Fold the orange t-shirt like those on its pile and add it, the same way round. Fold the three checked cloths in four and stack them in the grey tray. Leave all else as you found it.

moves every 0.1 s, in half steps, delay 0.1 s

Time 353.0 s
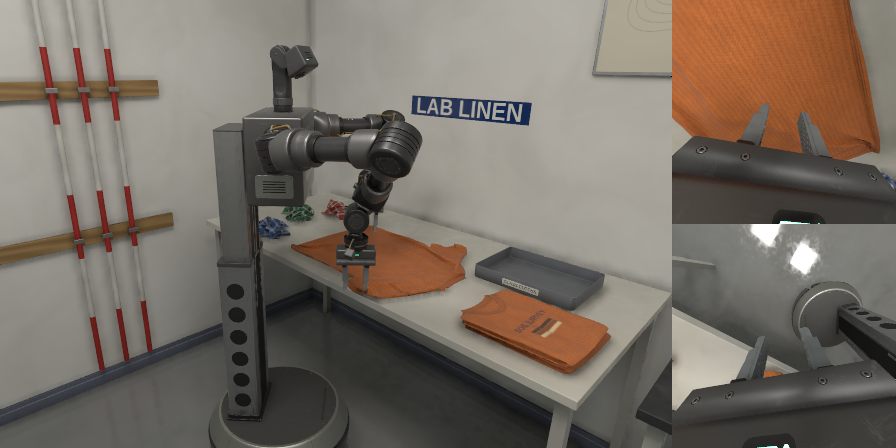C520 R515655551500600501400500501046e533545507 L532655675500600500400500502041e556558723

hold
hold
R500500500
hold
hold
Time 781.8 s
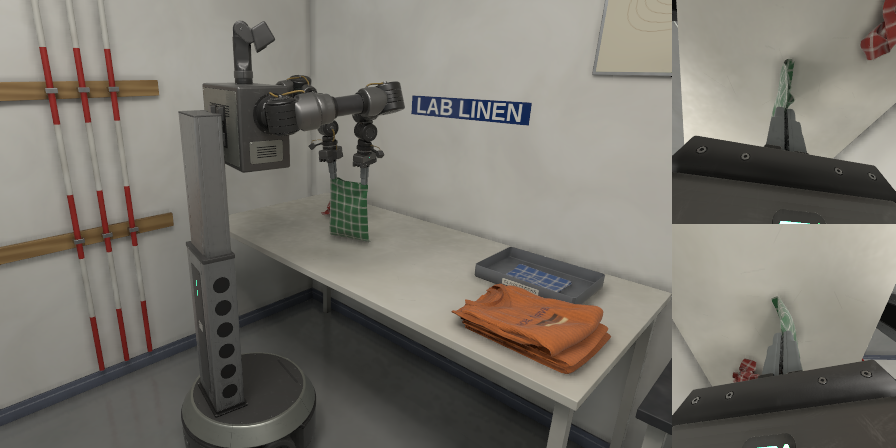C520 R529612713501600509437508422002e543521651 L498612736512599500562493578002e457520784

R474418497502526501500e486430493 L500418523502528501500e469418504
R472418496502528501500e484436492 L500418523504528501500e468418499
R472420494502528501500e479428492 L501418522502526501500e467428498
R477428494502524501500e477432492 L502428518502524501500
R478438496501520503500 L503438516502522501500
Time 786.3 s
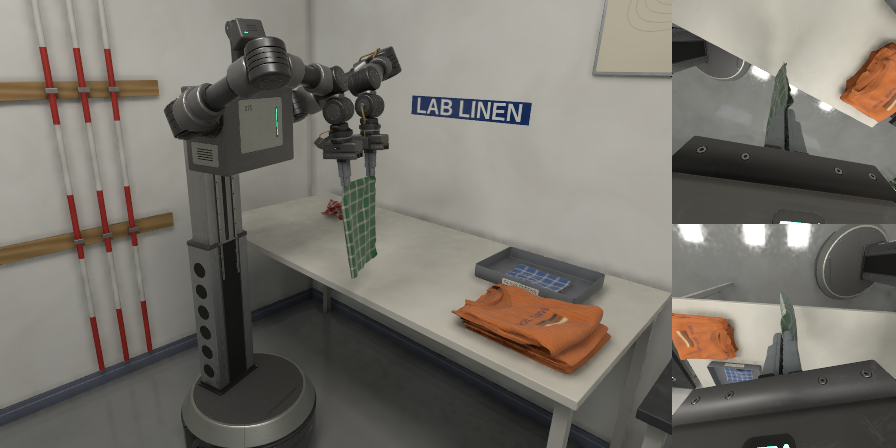C520 R506585578511599501416509554002e456500536 L527585611503599490584492446002e543499674

R501500503 B500500451
B500500459
B500500467
L501500504 B500500474
B500500483
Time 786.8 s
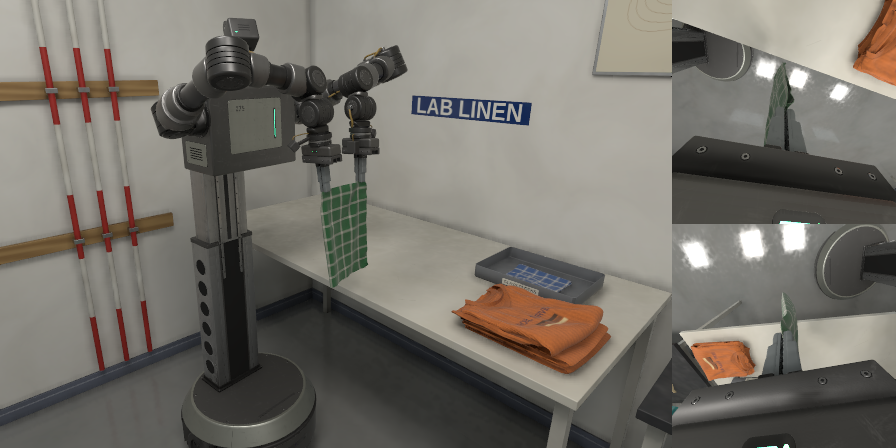C520 R491585563511599499427509568002e434500530 L518585591502599489573491432002e544499650

R501500503 L501500504 B500500491
L501498503 B501500497
B506500500
B512500500
R503500497 B518500501
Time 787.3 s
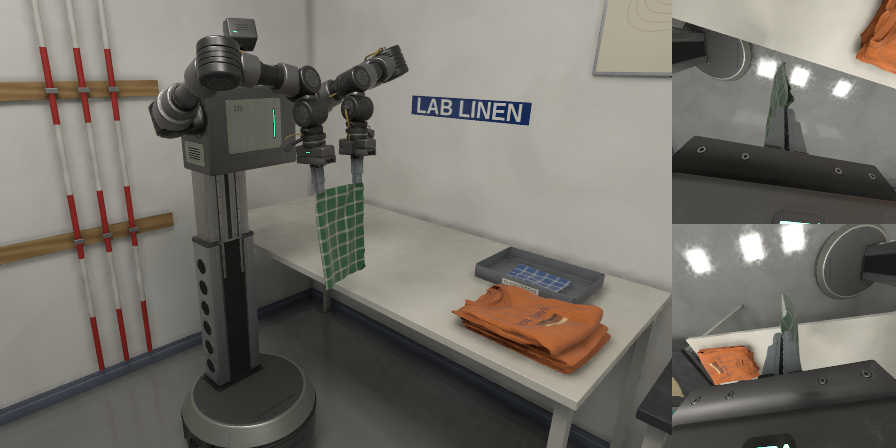C520 R489585561511599499429509570002e432500529 L516585589501599489571491430002e545499647

B524500500
R504502495 B531500500
L503502497 B536500500
B542500500
B547500500
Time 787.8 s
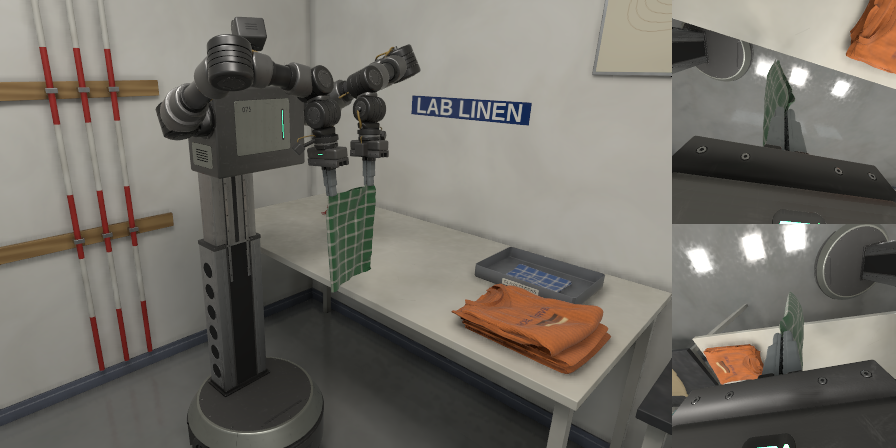C520 R499585551511599499429509570002e442500520 L526585579501599489571491430002e554499638

B552500500
B556500500
B560500500
B564500500
B567500500
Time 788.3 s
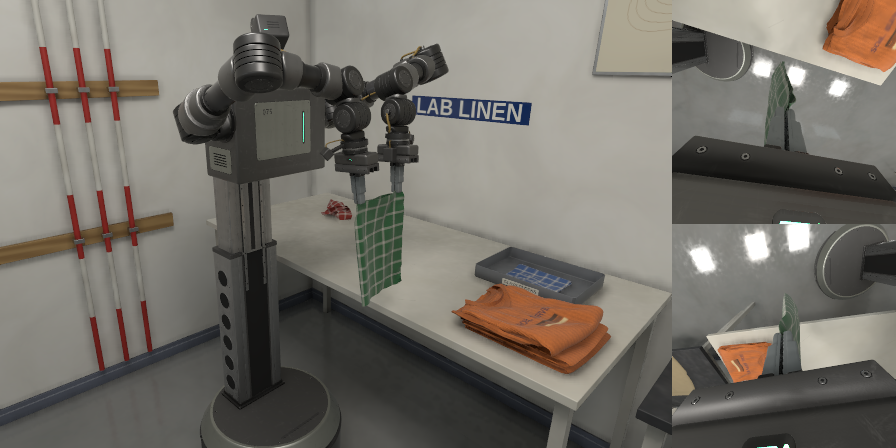C520 R518585532511599499429509570002e461500501 L545585560501599489571491430002e573499619

B569500499
B572500499
B573500499
B575500500
B574500500
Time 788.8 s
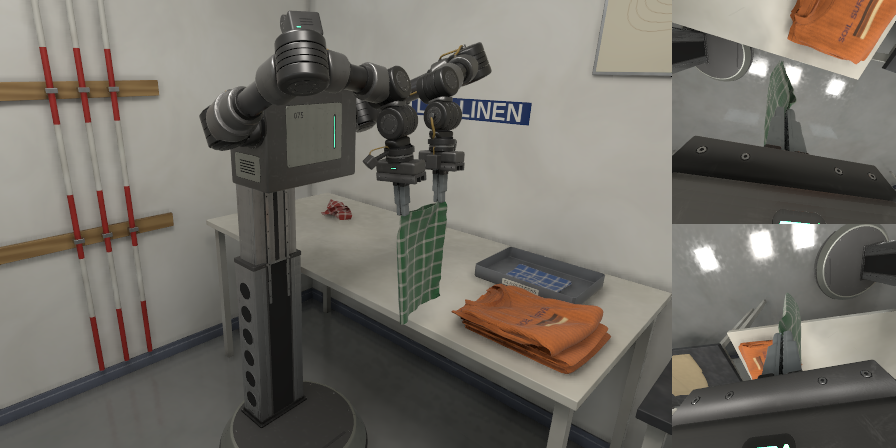C520 R543585507511599499429509570002e486500476 L570585535501599489571491430002e598499594

B574500500
B574500499
B573500499
B571500499
B570500500
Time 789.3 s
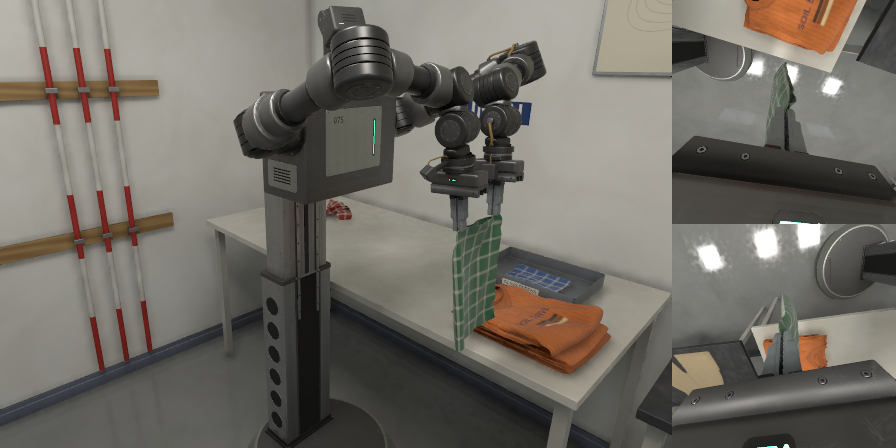C520 R573585478511599499429509570002e518500444 L600585505501599489571491430002e630499562

B566500500
B562500500
B559500500
B557500500
B552500499
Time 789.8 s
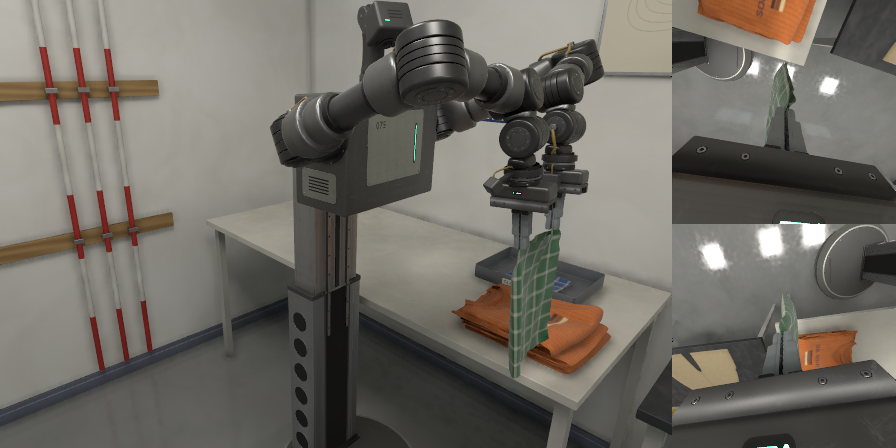C520 R596585455511599499429509570002e540500422 L623585482501599489571492430002e653499540

B547500499
B541500500
B536500500
B530500500
B524500500
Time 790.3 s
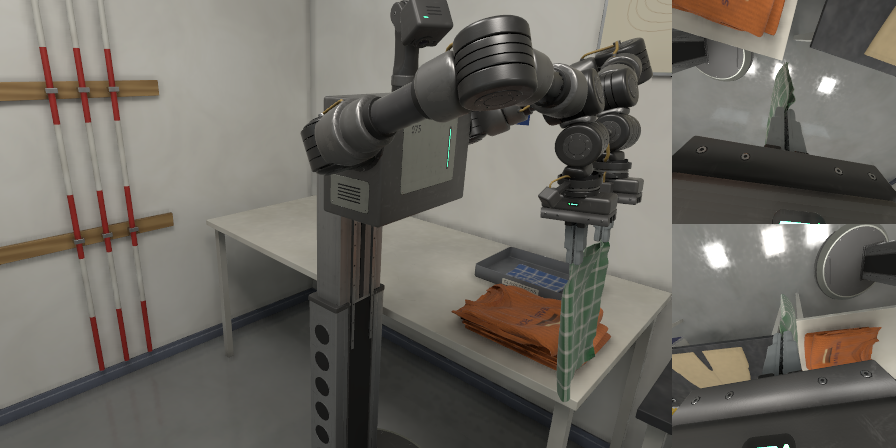C520 R610585440511599499429508570002e553500409 L638585467501599489571492430002e665499527

B518500500
B512500500
B506500500
B502500503
B501500508
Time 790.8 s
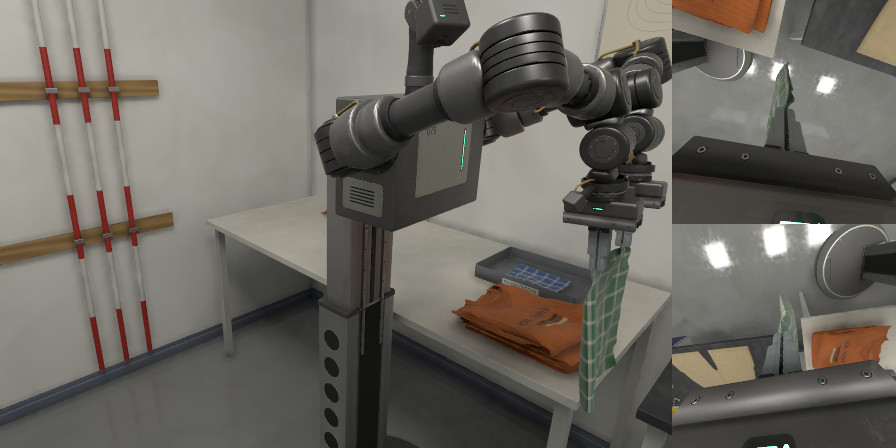C520 R616585434511599499429508570002e559500403 L644585462501599489571492430002e671499521

B502500516
B503500525
L504502501 B504500533
B505500540
R503500503 L503500503 B506500546
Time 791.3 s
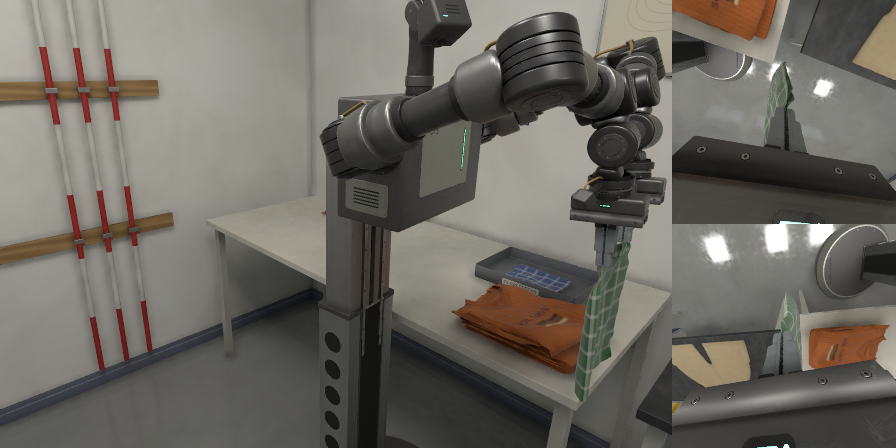C520 R623585439511599500425509566002e568500404 L648585468502599489575491435002e672499529

B506500553
B507500559
R501498503500498500500 B508500564
L501500503 B509500570
B509500575
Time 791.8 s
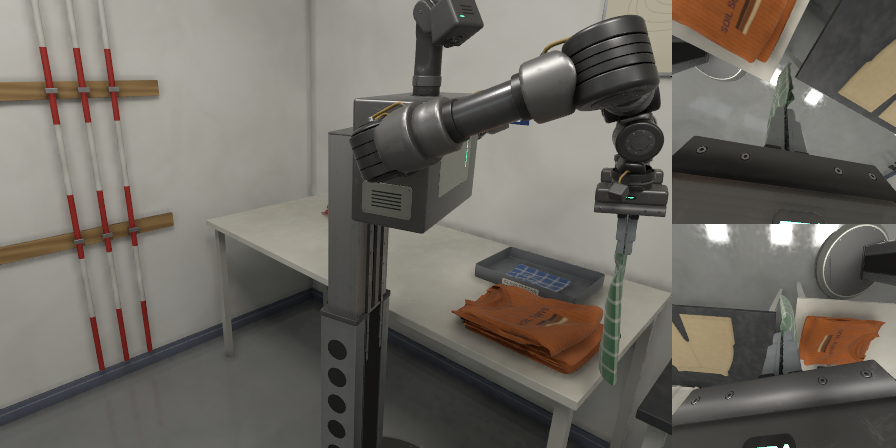C520 R643585457511599502412509548002e600500413 L662585491504599490587491452002e672499559

B510501579
R499500504 B510501581
B511501585
L497498501500498500500 B511501587
B511501590
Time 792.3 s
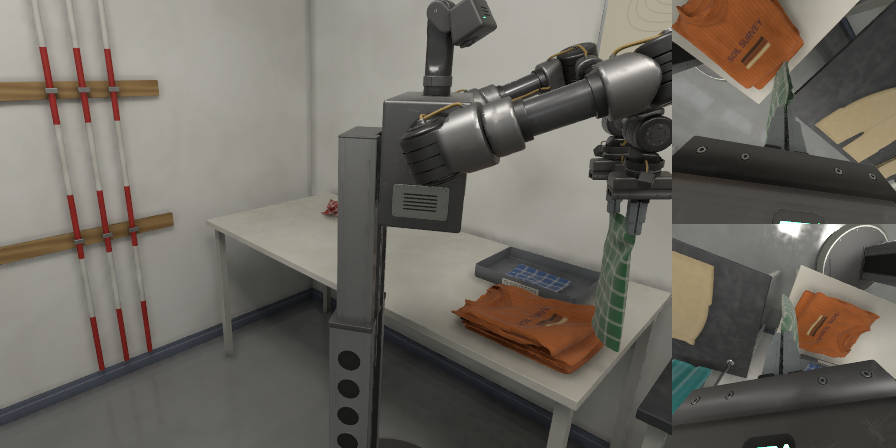C520 R664585487510599505403509521002e636500433 L672585525507599491597491479002e662499594

L499500502 B511501590
B512501591
B512501590
B511501588
B511501587
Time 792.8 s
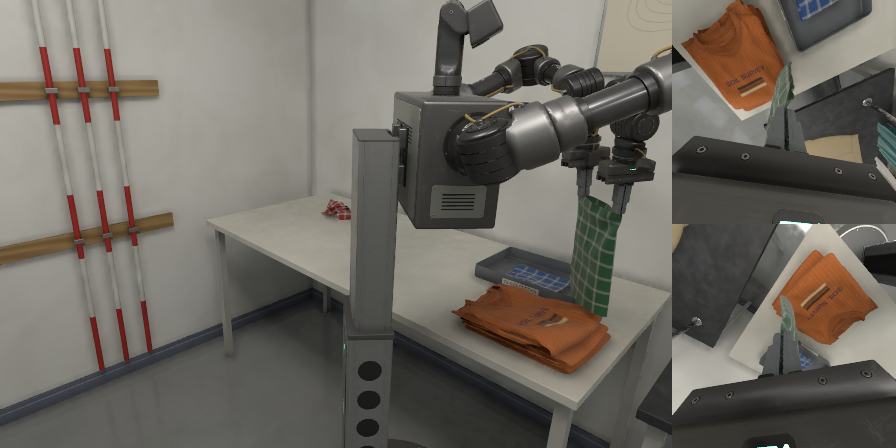C520 R675585526508599508401508489002e665500465 L671585564509599494599492511002e640499626

B510501584
B510501581
B510501577
B509501572
B508501568
